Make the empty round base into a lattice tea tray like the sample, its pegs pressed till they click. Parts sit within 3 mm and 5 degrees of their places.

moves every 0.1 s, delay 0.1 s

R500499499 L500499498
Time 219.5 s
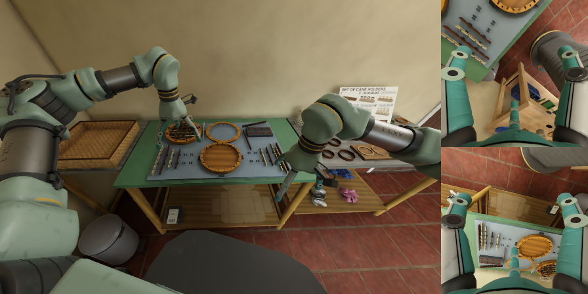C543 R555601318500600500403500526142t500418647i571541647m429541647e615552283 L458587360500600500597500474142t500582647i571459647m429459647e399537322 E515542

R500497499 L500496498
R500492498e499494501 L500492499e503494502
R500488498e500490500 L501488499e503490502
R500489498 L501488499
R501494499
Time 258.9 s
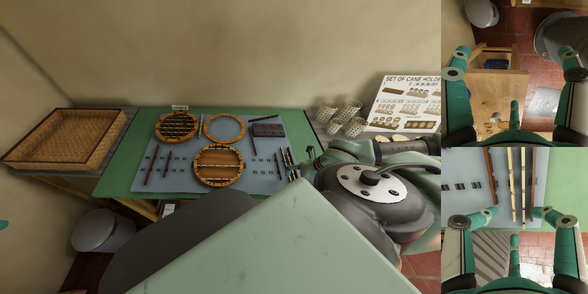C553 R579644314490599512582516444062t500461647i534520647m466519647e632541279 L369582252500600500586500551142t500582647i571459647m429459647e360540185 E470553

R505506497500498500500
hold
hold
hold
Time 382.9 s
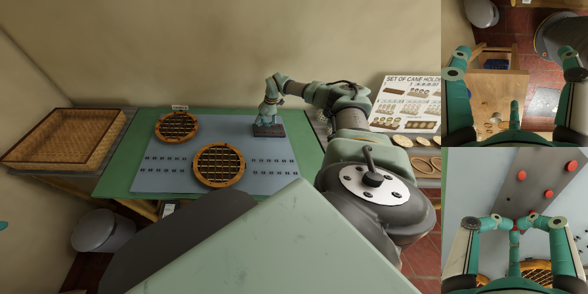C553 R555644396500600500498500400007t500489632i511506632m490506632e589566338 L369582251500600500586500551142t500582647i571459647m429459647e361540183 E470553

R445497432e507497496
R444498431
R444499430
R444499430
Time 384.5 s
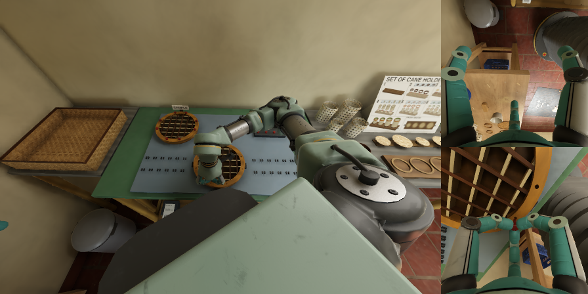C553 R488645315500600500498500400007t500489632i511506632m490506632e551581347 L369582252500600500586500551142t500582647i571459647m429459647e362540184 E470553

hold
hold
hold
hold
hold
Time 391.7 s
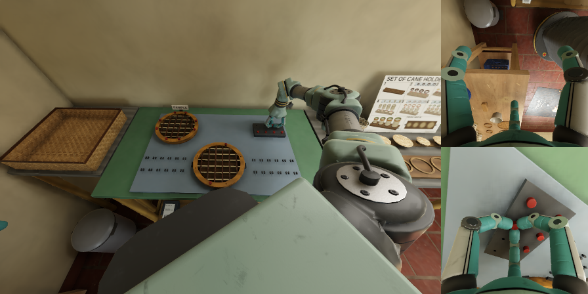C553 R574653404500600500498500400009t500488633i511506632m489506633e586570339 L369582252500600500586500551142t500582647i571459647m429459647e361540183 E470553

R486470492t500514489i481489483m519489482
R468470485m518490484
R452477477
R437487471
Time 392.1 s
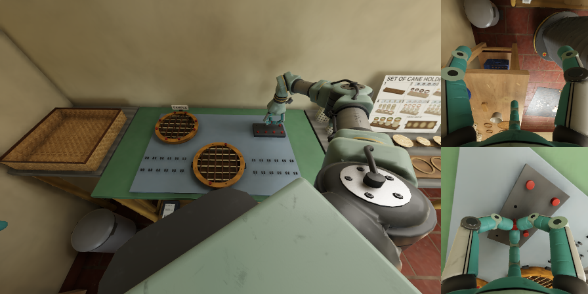C553 R567645402500600500498500400007t500489632i511506632m490506632e590565338 L369582251500600500586500551142t500582647i571459647m429459647e361540183 E470553

R429494468
R426498466
R425499466
R425498466
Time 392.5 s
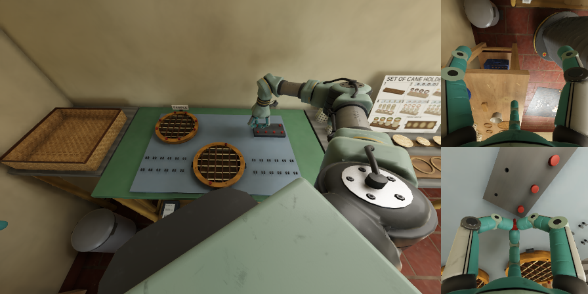C553 R544643392500600500498500400007t500489632i511506632m490506632e589564339 L369582252500600500586500551142t500582647i571459647m429459647e361540184 E470553

R425498466
R425498466
R425499466
R425499466
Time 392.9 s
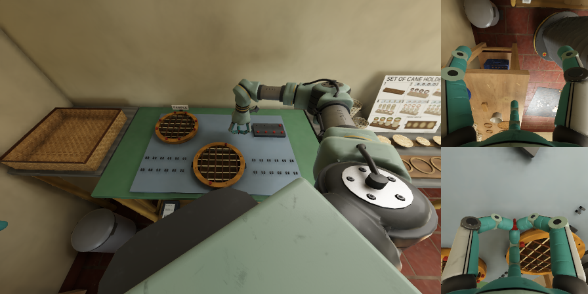C553 R519643381500600500498500400007t500489632i511506632m490506632e579567344 L369582252500600500586500551142t500582647i571459647m429459647e361540184 E470553

R427499467
R436500470
R448503475
R466506483
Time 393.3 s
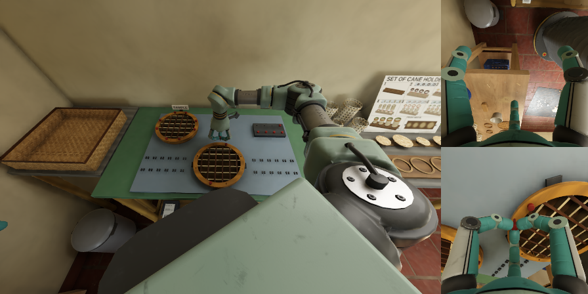C553 R495643370500600500498500400007t500489632i511506632m490506632e563570348 L369582252500600500586500551142t500582647i571459647m429459647e361540183 E470553

R482508491
R494506496
hold
hold
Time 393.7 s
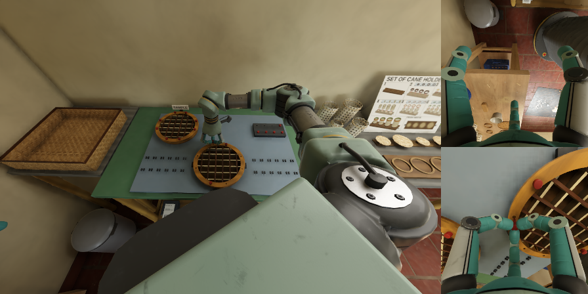C553 R489645367500600500498500400007t500489632i511506632m490506632e556572349 L369582251500600500586500551142t500582647i571459647m429459647e361540183 E470553

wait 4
R502499500
hold
hold
hold
R501499500
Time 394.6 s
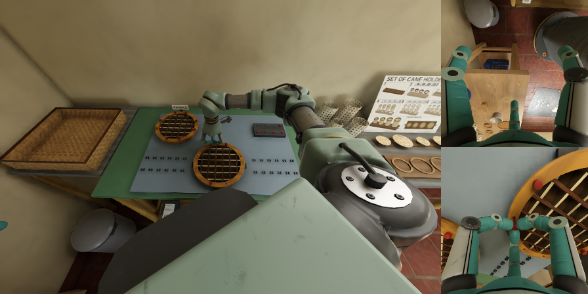C553 R489646367500600500498500400007t500489632i511506632m490506632e556573349 L369582251500600500586500551142t500582647i571459647m429459647e361540183 E470553

R501501500
R501503500
R501505500
R501505500
R501505500
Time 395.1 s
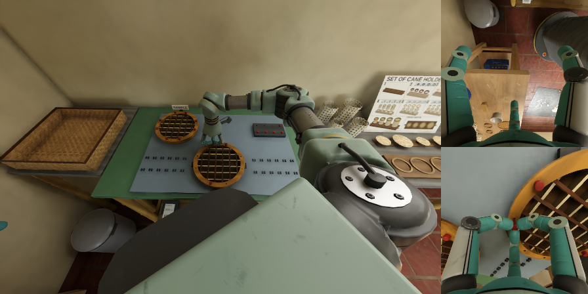C553 R489647367500600500498500400007t500489632i511506632m490506632e555573349 L369582251500600500586500551142t500582647i571459647m429459647e361540183 E470553

R501505499
R501506499
R501507500
R501508500
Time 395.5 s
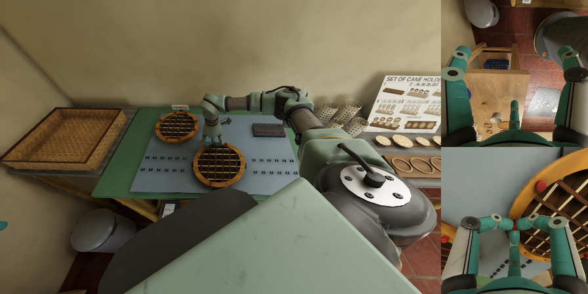C553 R488649368500600500498500400007t500489632i511506632m490506632e555574349 L369582252500600500586500551142t500582647i571459647m429459647e361540184 E470553

R501508500
R502508500
R502509500
R502509500
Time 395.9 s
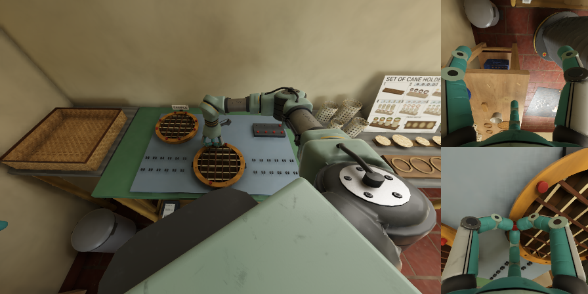C553 R488650368500600500498500400008t500489631i511506631m490506632e555575349 L369582252500600500586500551142t500582647i571459647m429459647e361540184 E470553

hold
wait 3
R502503499t500511493i484491488m515491488
R502501499t500504497i493496496m506496496
R502500499t500499500i500500501m500500501
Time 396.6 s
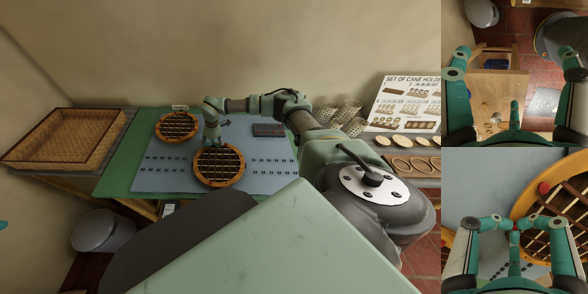C553 R488651368500600500498500400008t500489631i511506631m490506632e554576349 L369582252500600500586500551142t500582647i571459647m429459647e361540184 E470553

R502498499t500498500i502501500m499501500
R502494500t500497500i503502500m497502500
R504489500t500497500i503502500
R512481503i502501500
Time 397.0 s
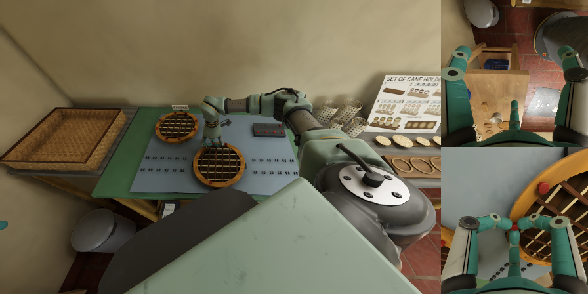C553 R489651367500600500498500400012t500486632i512507632m488507632e555576348 L369582252500600500586500551142t500582647i571459647m429459647e361540184 E470553

R524478508m499501500
R543482515t500499500m499501500
R559489522t500498501m499501501
R571495526i501501501
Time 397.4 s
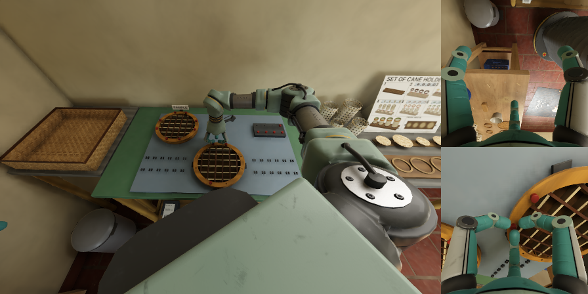C553 R495645370500600500498500400016t500484632i514508632m486508632e561572348 L369582251500600500586500551142t500582647i571459647m429459647e362540183 E470553

R576498528
R578499529m499500500
R578499528
R578499529
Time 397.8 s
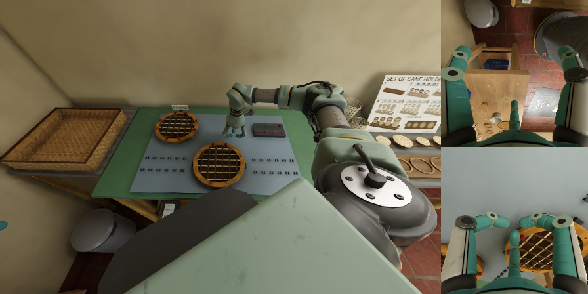C553 R519644379500600500498500400018t500483633i515509633m486508633e578568344 L369582251500600500586500551142t500582647i571459647m429459647e361540183 E470553

R578499528
R578499529
R578499528
R578499529
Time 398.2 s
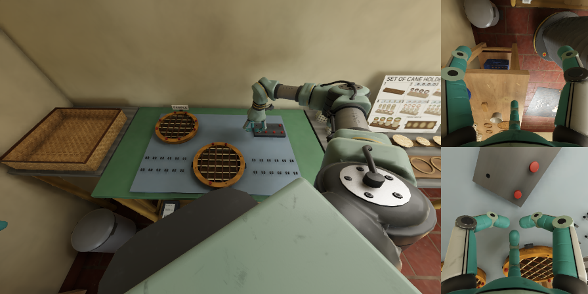C553 R545644389500600499498499400019t500483633i515509633m485508633e590565338 L369582252500600500586500551142t500582647i571459647m429459647e361540184 E470553

R577499528
R574502527
R567507524
R551516518
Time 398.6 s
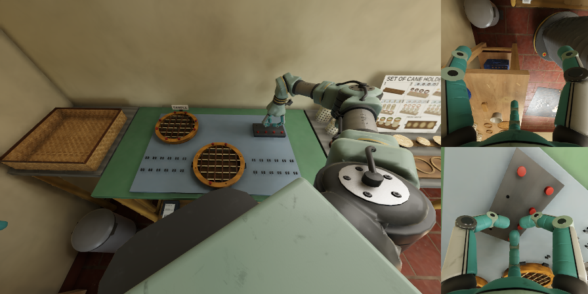C553 R571645399500600499497499400019t500483633i515509633m485508633e594565336 L369582252500600500586500551142t500582647i571459647m429459647e361540184 E470553

R535523512
R518522506
R508516502
hold
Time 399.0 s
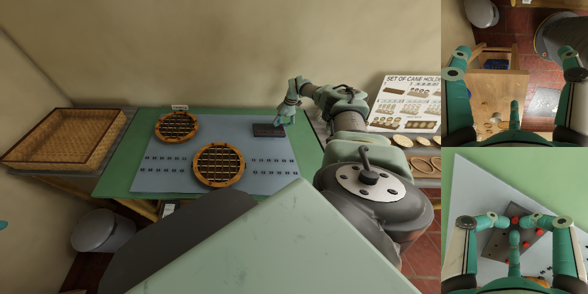C553 R585651404499600499498499400019t500483633i515509633m485508633e588569338 L369582252500600500586500551142t500582647i571459647m429459647e361540184 E470553

R501502498
R500499498501500500500
hold
hold
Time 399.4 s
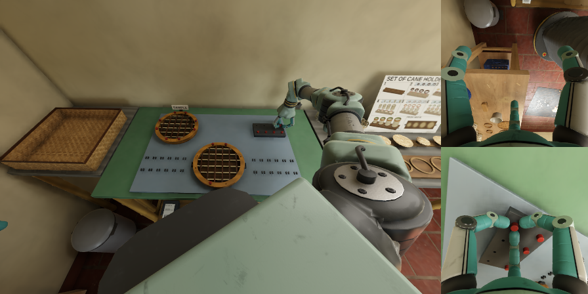C553 R585654404500600500498500400019t500483633i515509633m485508633e588571338 L369582252500600500586500551142t500582647i571459647m429459647e361540184 E470553

hold
Rt500505500i496497500m504498500
R499498498
Rt500505500i496497500m504498500
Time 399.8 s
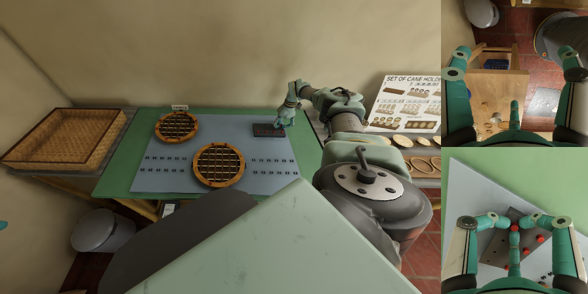C553 R585654404500600500498500400015t500485633i513508633m486508633e588571338 L369582252500600500586500551142t500582647i571459647m429459647e361540184 E470553

Rt500504500i495497500m504498500
R500494499t500502499i496498498m503498498
R498488498t500507494i489494491m511494491
R493477495t500513489i483490483m518490483
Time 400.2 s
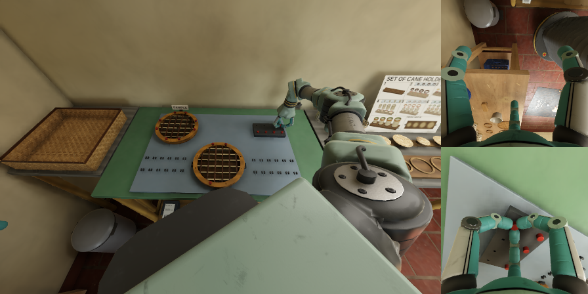C553 R585653404500600500498500400009t500488633i511506633m489506633e588570338 L369582252500600500586500551142t500582647i571459647m429459647e361540184 E470553

R484469491t500514488i481489482m519489482
R464470482t500513490i481490483m519489483
R448478474e513484494
R434488467
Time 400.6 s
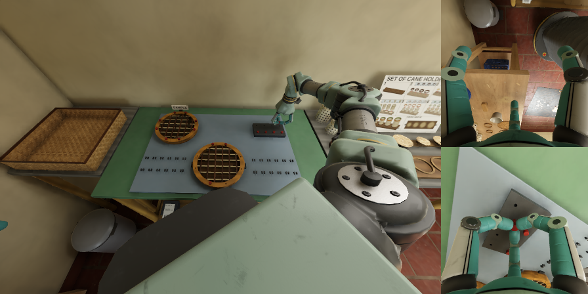C553 R578644401500600500498500400007t500489632i510506632m489506632e593565335 L369582252500600500586500551142t500582647i571459647m429459647e361540183 E470553

R427495464
R424498462
R422499461
R423498461
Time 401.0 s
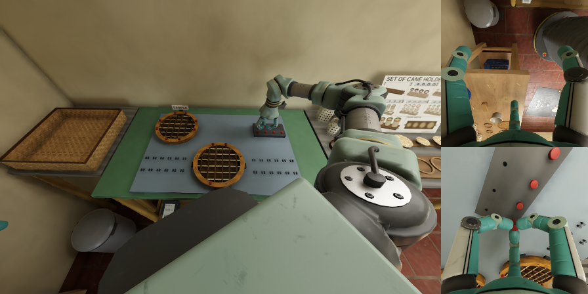C553 R554643390500600500498500400007t500489632i510506632m489506632e595563335 L369582252500600500586500551142t500582647i571459647m429459647e361540184 E470553

R423498461
R423498462
R423499462
R423499462
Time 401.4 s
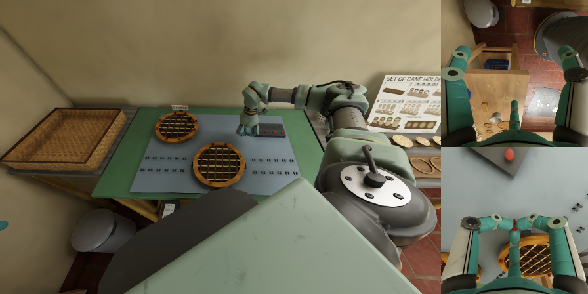C553 R528643377500600500498500400007t500489632i510506632m489506632e587566339 L369582252500600500586500551142t500582647i571459647m429459647e361540184 E470553

R423499462e448510520
R423498462
R423498462
R424499462
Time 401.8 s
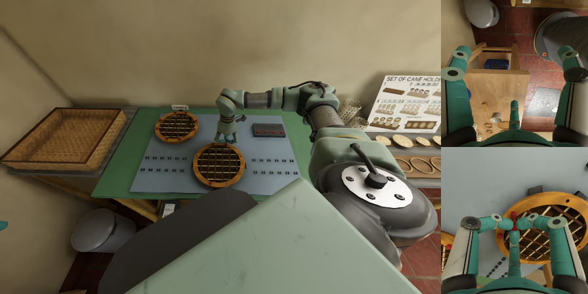C553 R502643365500600500498500400007t500489632i510506632m489506632e571569346 L369582252500600500586500551142t500582647i571459647m429459647e361540184 E470553

R425499463
R433501467
R445503472
R464506481
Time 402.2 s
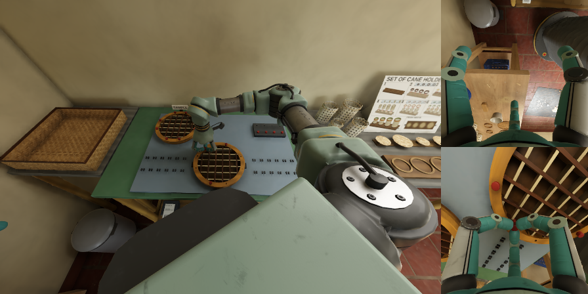C553 R478643353500600500498500400007t500489632i510506632m489506632e550573350 L369582251500600500586500551142t500582647i571459647m429459647e361540184 E470553

R480508489
R493506495
hold
hold
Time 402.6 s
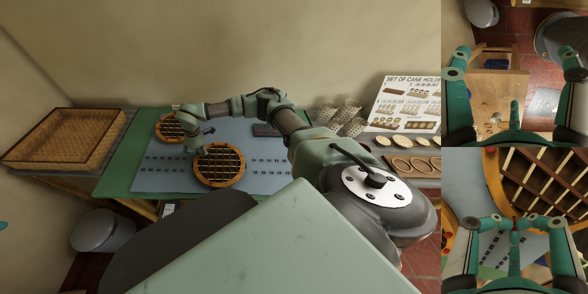C553 R470646349500600500498500400007t500489632i510506632m489506632e540575349 L369582251500600500586500551142t500582647i571459647m429459647e362540184 E470553

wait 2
R501500500
R501502501
R502505501
R502506500
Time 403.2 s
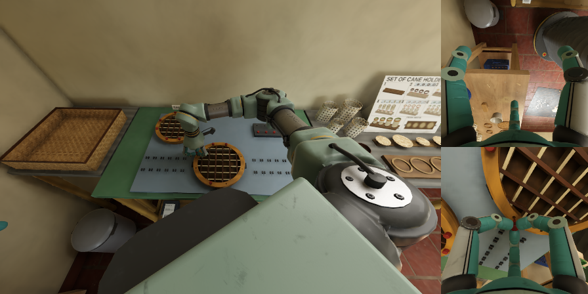C553 R470646349500600500498500400007t500489632i510506632m489506632e540576349 L369582251500600500586500551142t500582647i571459647m429459647e362540184 E470553

R502506500
R501505500
R501505500
R501506500
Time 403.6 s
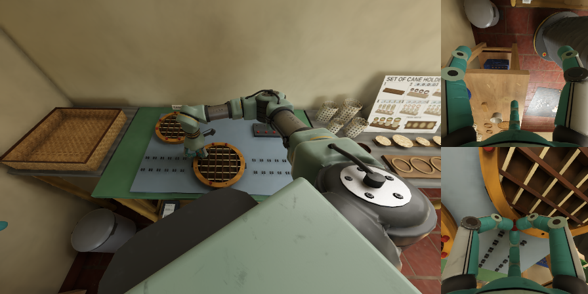C553 R470648350500600500498500400007t500489632i510506632m489506632e540577349 L369582251500600500586500551142t500582647i571459647m429459647e361540184 E470553

R501508500
R501509500
R501508500
R501509500
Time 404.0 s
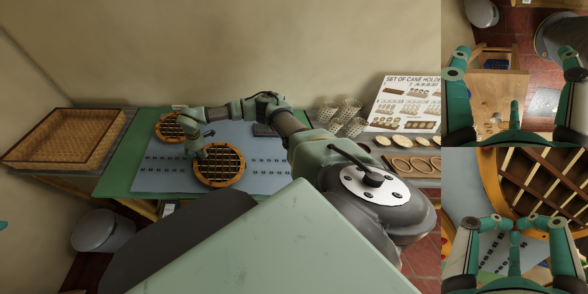C553 R470650350500600500498500400007t500489632i510506632m489506632e539578349 L369582252500600500586500551142t500582647i571459647m429459647e361540184 E470553

R501509500
hold
hold
hold
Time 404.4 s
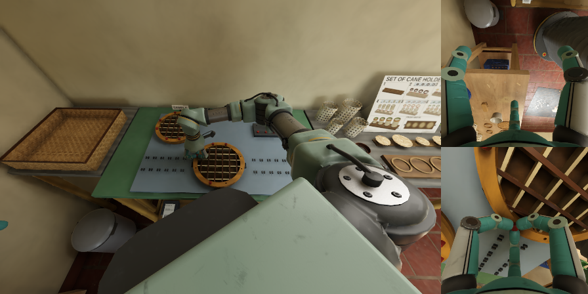C553 R470651350500600500498500400008t500489631i510506632m489506631e539579349 L369582252500600500586500551142t500582647i571459647m429459647e361540184 E470553

hold
R501503499t500510493i485492488m514491489
R501502499t500504498i494497497m505497497
R501500499t500499500i501500500m499500500
R501498500t500498500i502501500m498501500
R502494500t500496500i503502500m497502500
R504488501m497502500
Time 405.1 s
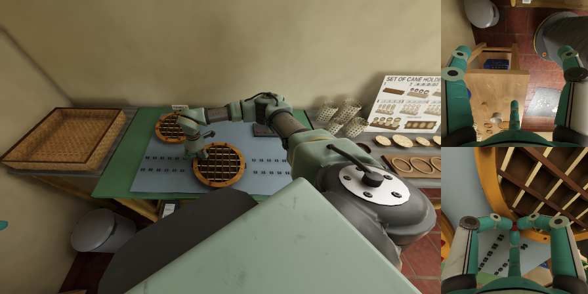C553 R470651350500600500498500400011t500487632i512506632m488507632e539579348 L369582252500600500586500551142t500582647i571459647m429459647e361540184 E470553

R513481505i502501500
R524477511t500498500i502501500
R542482520t500498501i501501501m499500501
R557489528
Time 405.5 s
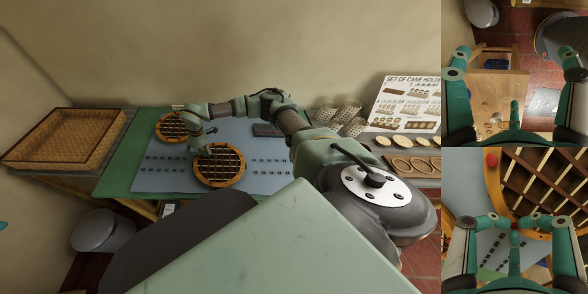C553 R475646352500600500498500400017t500484632i514508632m486508632e543576349 L369582251500600500586500551142t500582647i571459647m429459647e362540184 E470553

R569496534
R574498537
R575499537
R575499537
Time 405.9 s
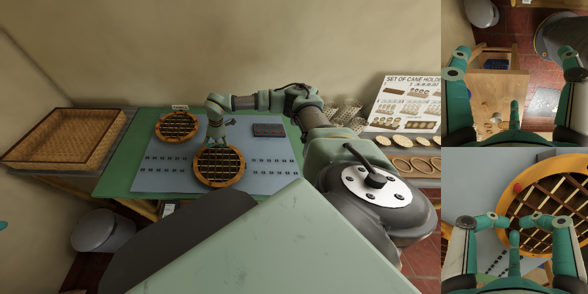C553 R496644363500600500498500400018t500483632i515508633m485508632e561572348 L369582251500600500586500551142t500582647i571459647m429459647e361540183 E470553

R575499537
R575499538
R576499538
R575499537
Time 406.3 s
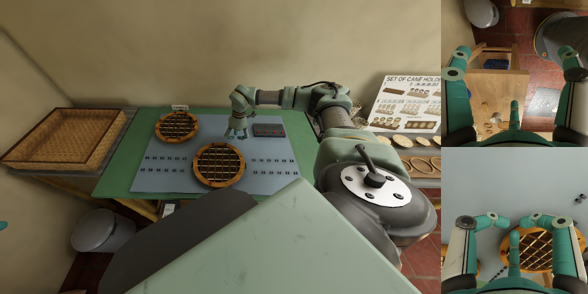C553 R521644376500600500498500400018t500483632i515508633m485508632e579568343 L369582252500600500586500551142t500582647i571459647m429459647e361540184 E470553

R572503535
R565508532
R551516525
R535523517
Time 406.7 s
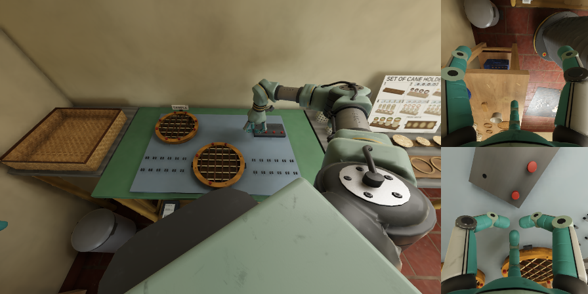C553 R544646388500600500498500400018t500483632i515508633m485508632e589566338 L369582252500600500586500551142t500582647i571459647m429459647e361540184 E470553

R519522509
R508516503
R502508500
hold
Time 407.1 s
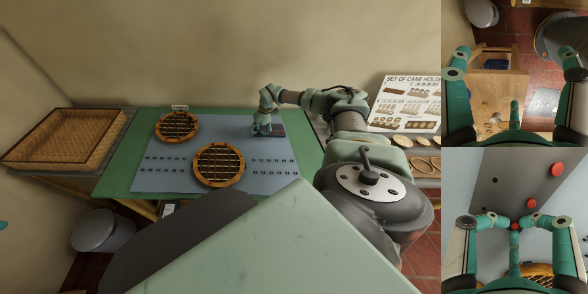C553 R551653392500600500498500400018t500483632i515508633m485508632e590569337 L369582252500600500586500551142t500582647i571459647m429459647e361540183 E470553

hold
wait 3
R499498499
hold
hold
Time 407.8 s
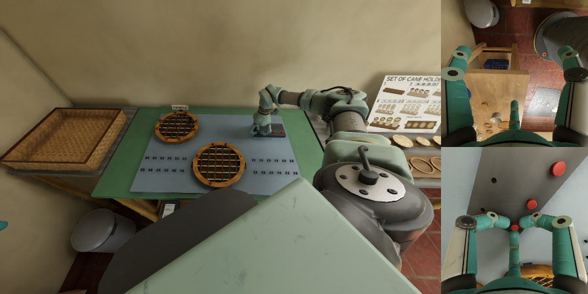C553 R551654392500600500498500400018t500483632i515508633m485508632e589569337 L369582252500600500586500551142t500582647i571459647m429459647e361540184 E470553

hold
Rt500504500i496498500m504498500
Rt500505500
Rt500505500i495497500m504498500
R501498498t500504500i495497500m504498500
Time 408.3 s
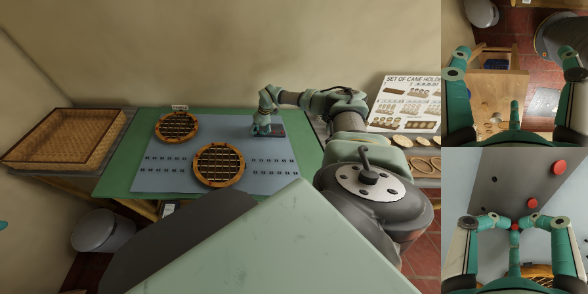C553 R551654392500600500498500400013t500486632i512507633m487507633e589569338 L369582252500600500586500551142t500582647i571459647m429459647e361540184 E470553

R501494498t500500499i499499499m501500500
R500488498t500505496i492495493m508495494
R494477494t500511491i485491485m515491486
R485469488t500515489i480489482m519489482
